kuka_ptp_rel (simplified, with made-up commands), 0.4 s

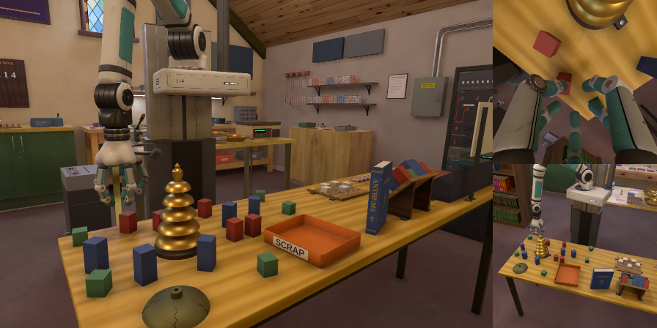R joints 38 53 116 2 11 47, 393 -259 820, 0 1 -100, 6 -100 -1, 46, tips 0 -32 147, 30 -10 147, 18 25 146, -18 25 147, -30 -9 146. Torso joints 813. Camera 1189 -279 1055, -89 41 -19, 42 91 2

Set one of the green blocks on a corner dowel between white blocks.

PTP_REL {A1 6.89, A2 6.49, A3 -12.73, A4 -0.06, A5 6.39, A6 -6.15}
GRIP(46.8)
